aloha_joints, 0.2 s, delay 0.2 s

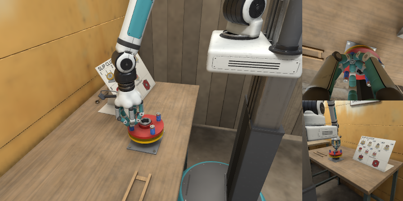R joints -39 45 111 0 24 168, 430 304 129, 0 0 -100, -62 -79 0, 15, tips 0 -16 147, 15 -6 147, 8 13 146, -9 12 147, -15 -5 147. Torso joints 893. Base. Camera 146 864 591, 28 -81 -51, -95 -30 -4
[-0.687, 0.778, 1.942, -0.004, 0.423, 2.926, 0.09, 0.000, -0.016, 0.147, 0.015, -0.006, 0.147, 0.008, 0.013, 0.146, -0.009, 0.012, 0.147, -0.015, -0.005, 0.147, 0.893, 0.000, 0.000, 0.000]

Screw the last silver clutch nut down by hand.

[-0.687, 0.778, 1.940, -0.007, 0.424, 2.925, 0.15, 0.000, -0.021, 0.147, 0.019, -0.007, 0.147, 0.010, 0.016, 0.146, -0.012, 0.016, 0.147, -0.019, -0.006, 0.147, 0.893, 0.000, 0.000, 0.000]
